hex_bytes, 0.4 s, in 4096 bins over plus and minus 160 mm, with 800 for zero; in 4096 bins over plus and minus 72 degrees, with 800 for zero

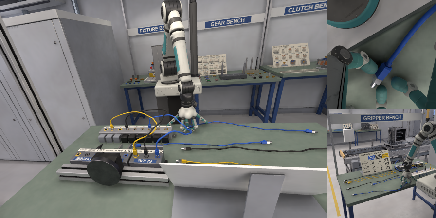R 92 473 741, 0 100 0, -4 0 -100, 31, tips 0 -23 133, 113 -37 129, 14 19 133, -14 19 133, -113 -37 129. Base. Camera 473, -4 41 91, 99 11 0

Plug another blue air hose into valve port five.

85C7DD8087F680467ECDE800800800800800800800800800800800800800800800800800800
